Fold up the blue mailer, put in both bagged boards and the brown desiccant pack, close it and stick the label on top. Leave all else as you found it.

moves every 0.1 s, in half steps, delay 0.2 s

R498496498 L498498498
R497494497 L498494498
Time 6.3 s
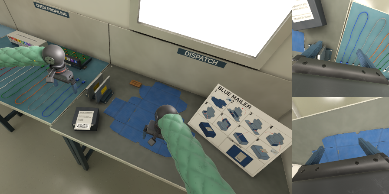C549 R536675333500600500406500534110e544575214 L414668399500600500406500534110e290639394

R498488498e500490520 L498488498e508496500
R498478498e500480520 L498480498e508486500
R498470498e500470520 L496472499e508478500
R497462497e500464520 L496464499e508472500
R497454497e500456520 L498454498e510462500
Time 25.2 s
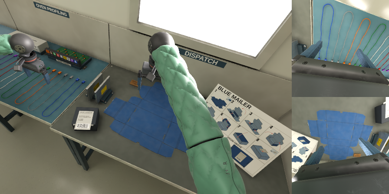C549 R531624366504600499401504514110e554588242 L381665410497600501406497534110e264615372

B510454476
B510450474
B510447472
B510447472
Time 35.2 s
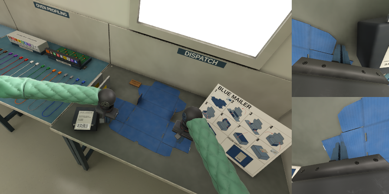C549 R570695339501600494413504549003e590625215 L472703374497600502406496533003e348634363

R493534479
R496516501
R498504502
hold
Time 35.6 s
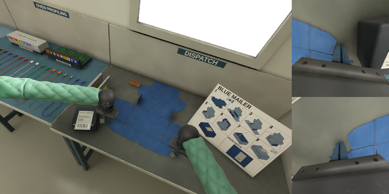C549 R568703329503600498415503552003e590628207 L472703374497600502406496533003e348634363

hold
R493488504 L495492503
R487478507 L488482509
R487490505 L489494506
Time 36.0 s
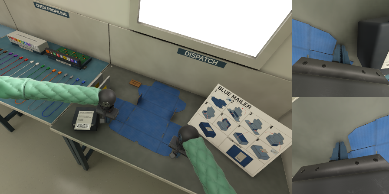C549 R568703329503600498415503552003e590628207 L472703374497600502406496533003e348634363

R492512500 L494512499
R495514497 L497514497
hold
hold
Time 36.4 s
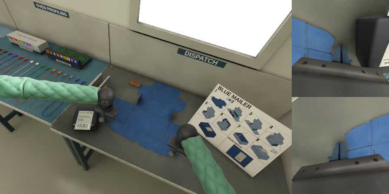C549 R566703330503600498415503552003e589629208 L470703376497600502406496533004e347633363

R490504502 L505506495
R483506506 L514506491
R475506509 L520506488
R475506509 L521504485498500498500
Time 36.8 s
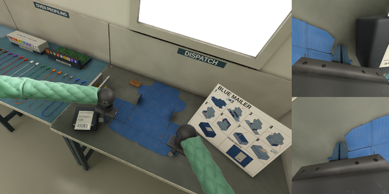C549 R565703330503600498415504552002e589629209 L471703375497600502406496533002e348634363

L514498489487500505500e534502507
L509490492475498509500
R490506502502500502500 L511480494470500511500
L511472494470504511500
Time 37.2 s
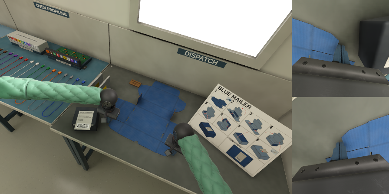C549 R564703331504600497415505552001e588630210 L473703374493600496406495534002e353634364

L514466491472512502500
R492506502 L518464490474518495500
R492506502 L524464487482520494500
R494506501 L530466485491516494500
